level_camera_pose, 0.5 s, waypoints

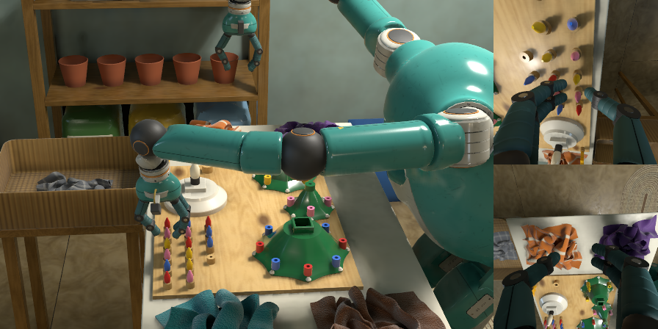R -13 750 1993, 0 100 0, 99 0 10, 47, tips 0 -32 145, 12 32 147, -12 31 147. L -160 885 1384, 9 98 17, -100 8 3, 25, tips 0 22 145, 12 -21 146, -12 -20 147. Base. Camera 1714, 0 47 88, 100 -1 0
R497687748500600500599500510047t500500500i500500500m500500500 L460721596509598517400508503025t500500500i500500500m500500500 B500500500

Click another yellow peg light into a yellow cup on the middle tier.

R497687748500600500600500509047 L460727596508598517400508503009t500491500i500507500m500509500
